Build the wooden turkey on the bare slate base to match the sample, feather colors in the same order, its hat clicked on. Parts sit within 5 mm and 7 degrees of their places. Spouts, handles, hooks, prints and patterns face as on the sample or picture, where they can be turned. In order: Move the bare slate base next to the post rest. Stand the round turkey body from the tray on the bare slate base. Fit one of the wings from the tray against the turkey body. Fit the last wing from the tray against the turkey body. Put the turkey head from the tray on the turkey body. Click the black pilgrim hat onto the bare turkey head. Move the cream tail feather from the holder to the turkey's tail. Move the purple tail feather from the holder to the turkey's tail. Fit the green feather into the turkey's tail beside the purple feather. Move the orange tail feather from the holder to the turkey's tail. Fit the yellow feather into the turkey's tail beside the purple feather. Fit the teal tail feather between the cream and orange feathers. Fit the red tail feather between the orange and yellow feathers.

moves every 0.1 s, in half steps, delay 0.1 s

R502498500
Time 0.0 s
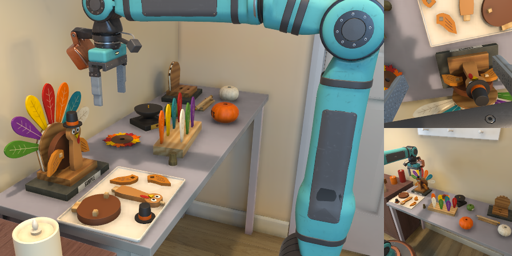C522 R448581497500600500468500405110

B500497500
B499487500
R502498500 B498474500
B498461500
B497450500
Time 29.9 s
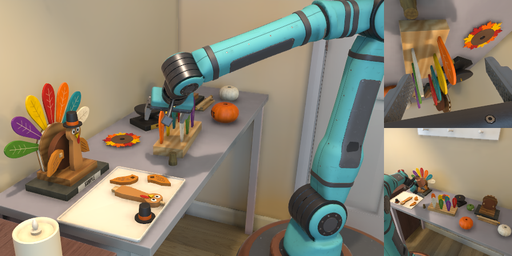C522 R479605522477573565403486481093

R442540370519486486500
R440548374517490490500
R437556379513492491500
R436570395
R436584415
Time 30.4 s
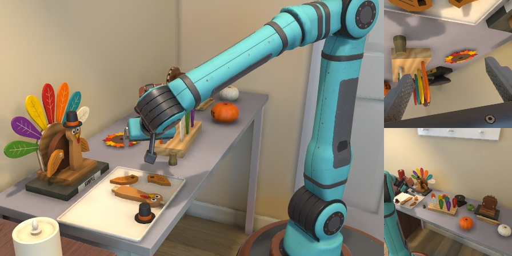C522 R468613496477565572404498471093

R445586450
R459576486
R475554510
R488532519
R496518516
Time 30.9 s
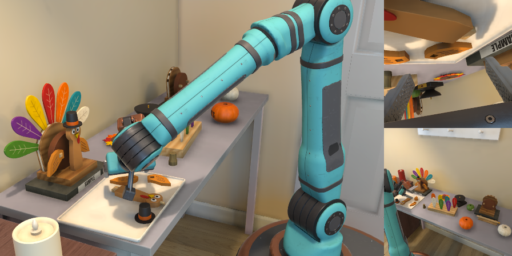C522 R457629487477564573405500470093

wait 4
R502496500
hold
R502496502
hold
hold
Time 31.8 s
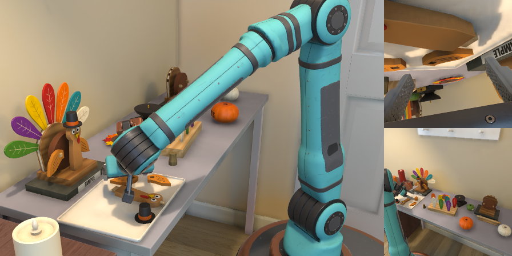C522 R456631488477564573405500470093

hold
R499504508
R496510516
R494516523
R493520527
R493520527
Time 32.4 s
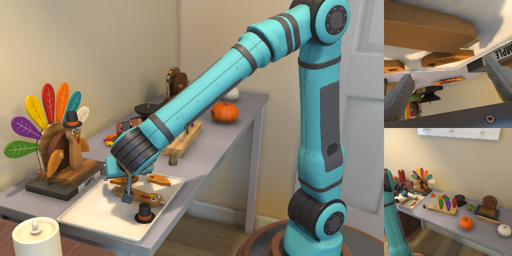C522 R456633491477564573405500470093

R495518526
R496514520
R499508512
hold
R502500504
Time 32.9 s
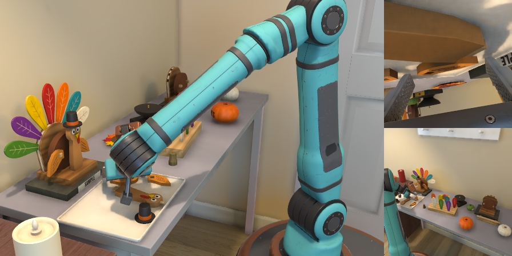C522 R454637495477564573405500470093

hold
R502498502500500500460
R502498502500500500460
R502498500500500500460
R502498500500500500460
R502498500500500500490
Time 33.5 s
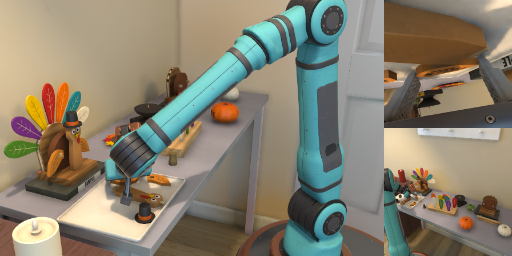C522 R454637495477564573405500470076

R502498500500500500490
R502498502500500500490
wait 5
R502492500
R502484500
R504466502
R505446509
R508416523
R512392539500502502500
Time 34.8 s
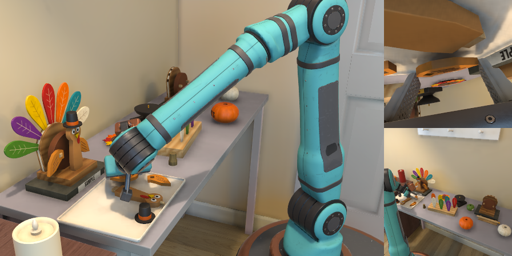C522 R454632495477564573405501470076

R520380562498504504500
R528380581493506505500
R536392600487514511500
R541404611481522514500
R545420619474532520500
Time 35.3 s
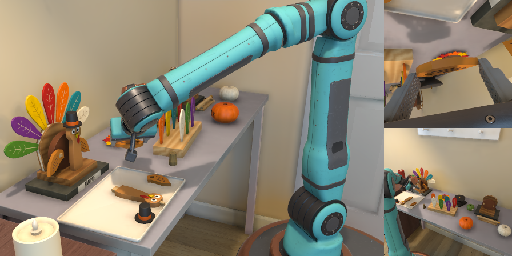C522 R458612507478566572404497473076

R546432623469538525500
R548444629467546529500
R549450631467552533500
R551458634465558533500
R551464634464562535500
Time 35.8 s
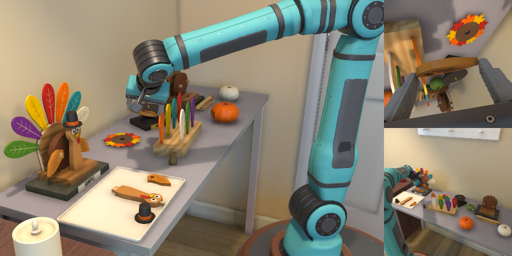C522 R467598534484578560403476505076

R551470636466566537500
R551476638468568537500
R551482640470570539500
R549486639470572539500
R549490639472574541500
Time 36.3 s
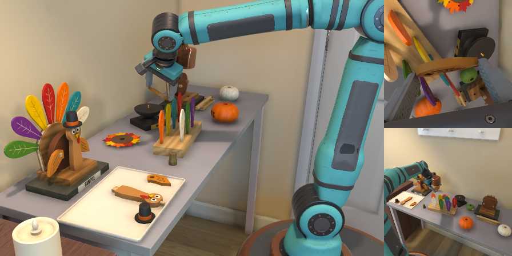C522 R476594558487587548421462548076

R548492641474574542500
R546498641476574542500
R546500643476574544500
R544504643476574544500
R544508643477572546500
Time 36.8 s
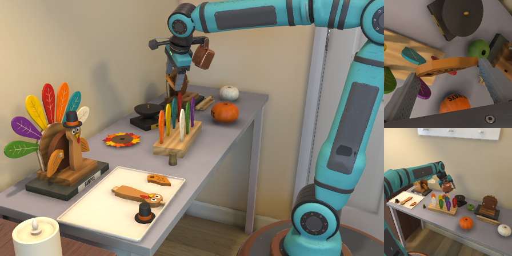C522 R486593588482591537473459587076

R542512643477570546500
R542516645479566548500
R540520645479564550500
R540524645479560550500
R538528642479556550500
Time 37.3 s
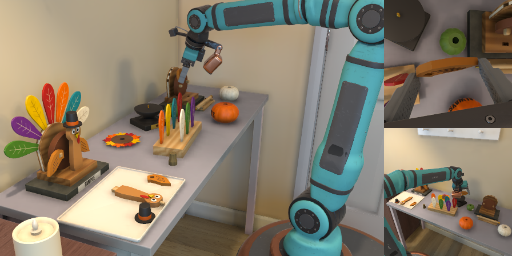C522 R493595614471589534522472593076

R536532642479552548500
R537538640479546548500
R535546640480540544500
R533556636482534540500
R530566629487528535500
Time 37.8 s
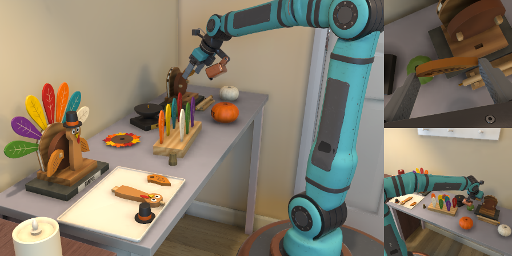C522 R500602642454582533558499582076

R525580619491518525500
R522590607
R514592582497506506500
R507582555
R501560526500502500500
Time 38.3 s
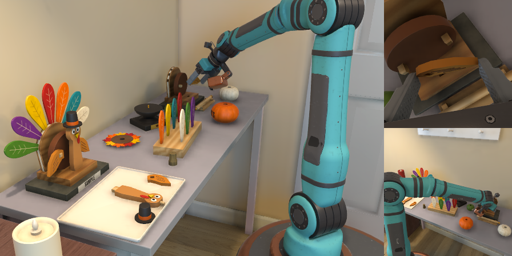C522 R505618665445576534566515574076

R499536510
R500518500
hold
hold
hold
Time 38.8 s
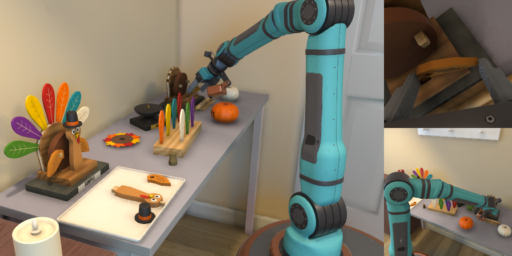C522 R505626669445576535567515573076

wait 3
R500496496
hold
hold
R500500496
R502504496
R502508496
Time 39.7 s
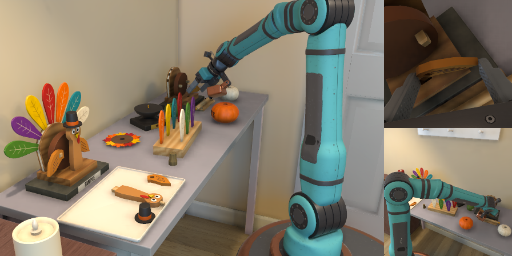C522 R505627668445576535567515573076

R502508498
R500506498
R500502498
hold
hold
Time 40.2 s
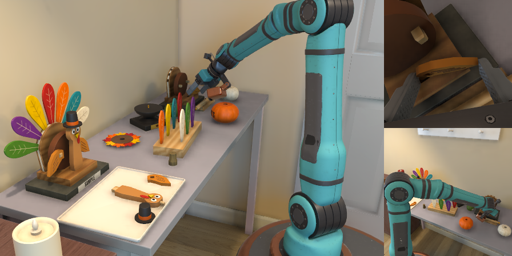C522 R505628668445576535567515573076

R502498498500498502510
hold
hold
R500496498502500500500
hold
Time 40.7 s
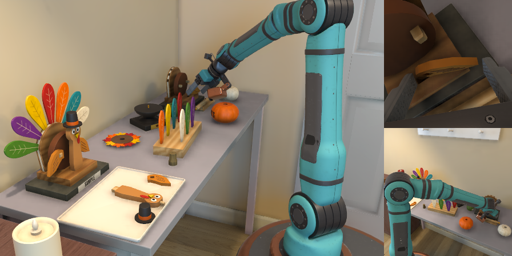C522 R505628668444576534566515574086

hold
hold
R507492495
R511486491
R519474486500494496500
R524464482501488492500
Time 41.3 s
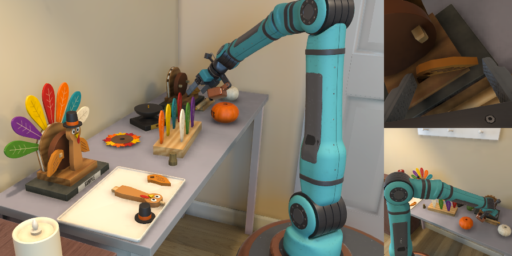C522 R506627668444576535566515574086

R524460484504470482500
R519462490509452473500
R512464497511440467500
R508470503511432465500
R503470506511430465500
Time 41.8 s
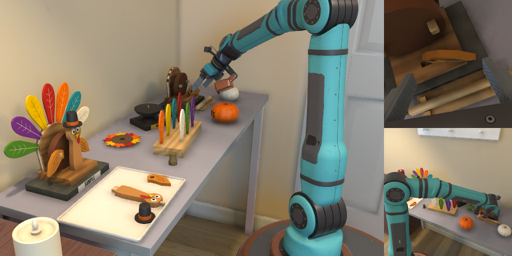C522 R509621666448581526550505586086

R501472508509428467500
R497474510509428467500
R497476512509428469500
R495478514507426471500
R495480514507426473460
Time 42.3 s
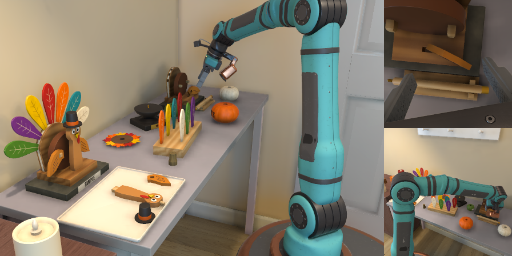C522 R509616668459591509503492600086

R492482515505426474460
R493486513503426474460
R495492514501426474468
R495500512500426476500
R495512508498438480500
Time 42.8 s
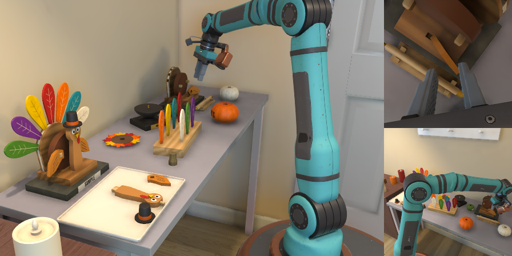C522 R508614671476597495453493588025

R496524502498450484500
R496526498499470490500
R498522496
R500512496
R500504496
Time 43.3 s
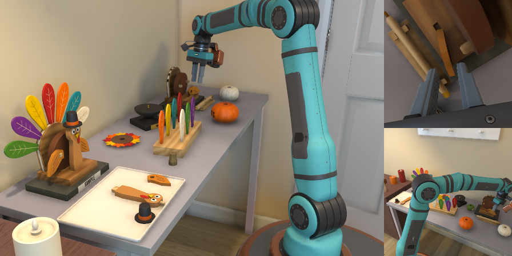C522 R507618672490599488426500568025

hold
hold
hold
R500506498
R498518496
R496530496
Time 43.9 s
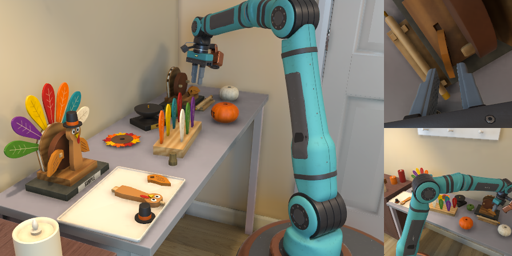C522 R507619672489599489426500568025

R497536494
R497530494
R499522494
hold
hold
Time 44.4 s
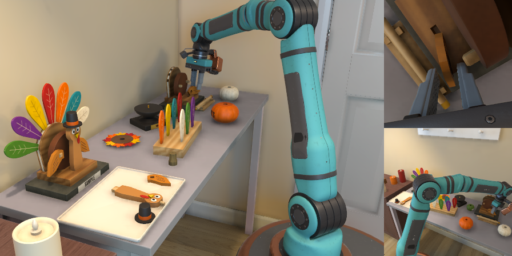C522 R506625671490599489426500568025

hold
R500498498500500500475
hold
hold
hold
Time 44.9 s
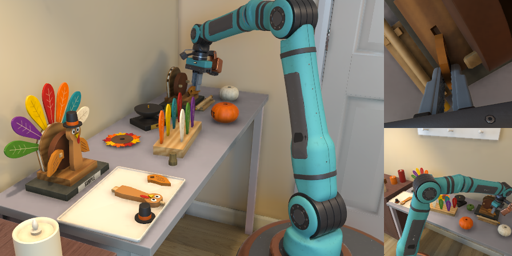C522 R506626671490599488426500568008

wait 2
R502492498
R502486498500498500500
R502472498502488500500
R502460496506476499500
R505452490512456497500
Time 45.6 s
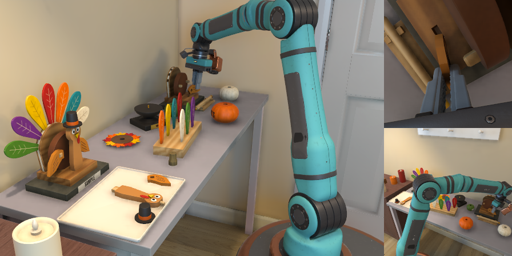C522 R506624671490599488425500566008

R508450485517438496500
R510454479519424494500
R512460477519418492500
R513468473517416490500
R511474471515416487500
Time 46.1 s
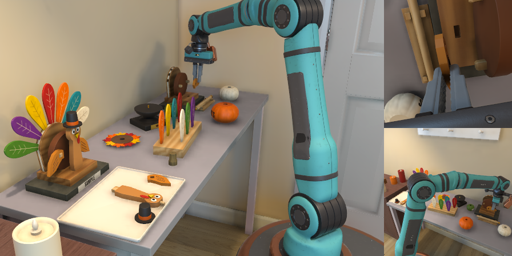C522 R507615668498600497402499521008

R511478467513416487500
R511482467514416485500
R511486465512416485500
R509490465512416483500
R509494465510416481500
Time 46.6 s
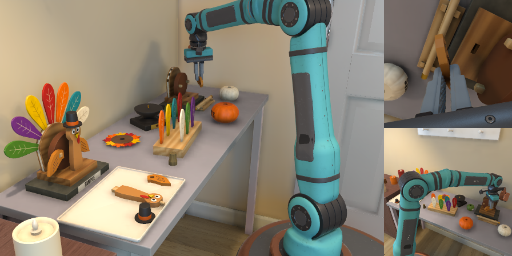C522 R509612662506600507405508470008

R507494465510416479500
R506498462508416477500
R505500464506418477500
R504502464507418475500
R503504466505418474500
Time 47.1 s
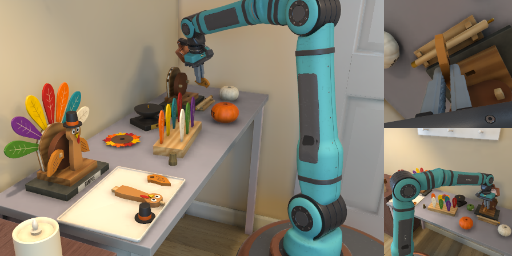C522 R510612655514597519443524421008

R499504466505418472500
R497506466503418470500
R495508467503420468500
R493510467503420466500
R491510471504422464500
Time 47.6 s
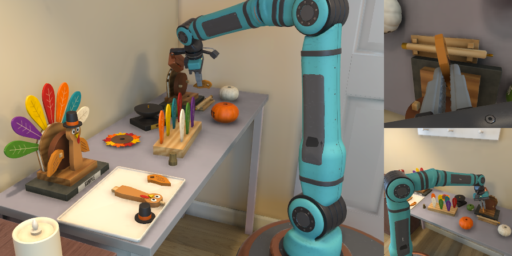C522 R510614649520593532500532405008

R487512473504422464500
R482512476502424462500
R476514478502424460500
R472514481502426458500
R463516486502426456500
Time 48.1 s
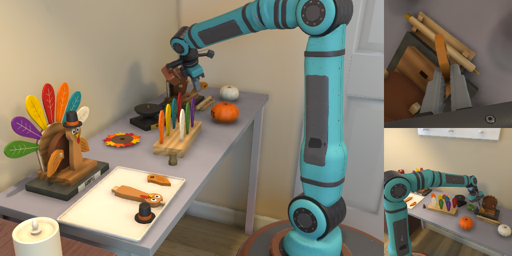C522 R506617645523587543550527418008

R454514494502428454500
R446516501502430454500
R441514508502438456500
R442512514502448464500
R454506514500466476500
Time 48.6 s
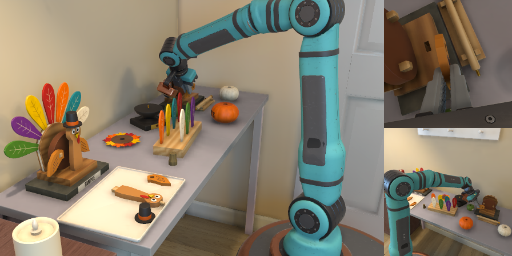C522 R497620645525579556587506452008

R469502511
R485498505500492496500
R494496501
hold
hold
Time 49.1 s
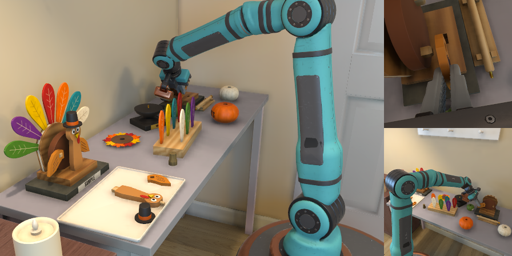C522 R492621647525577559593499462008

hold
R496498500
R492498499
R490498501500500498500
R488496501500500496500
R490496503499500492500
R490494503497500490500
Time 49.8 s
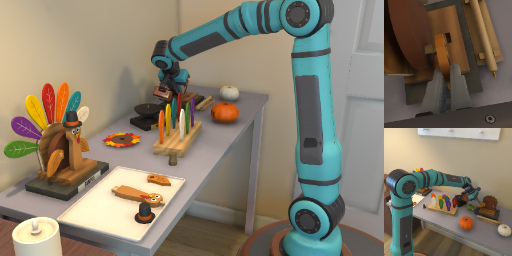C522 R490621647525577559593499462008

R490496503
R490496503
hold
hold
hold
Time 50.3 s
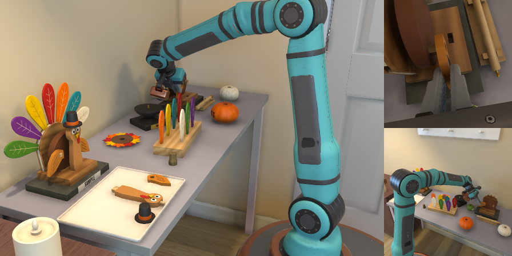C522 R488621648529576558592494462008

hold
R500498498500500500512
hold
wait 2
R500492496
R497484492
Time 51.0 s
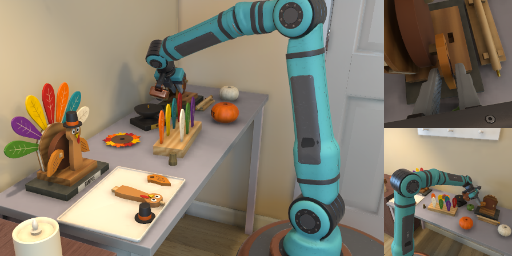C522 R487621648529576558592494462020

R487466487502500502500
R477446484502502504500
R467428493503502506540
R461422506503502508540
R466438519503502508540
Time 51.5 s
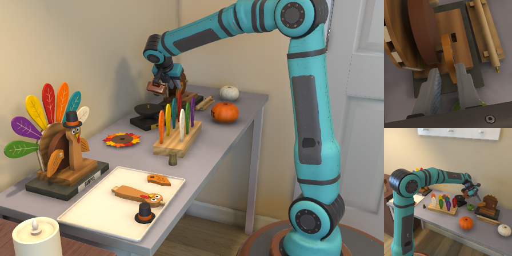C522 R484613646528576558592496462041

R480466524503502506530
R492490521
hold
hold
hold
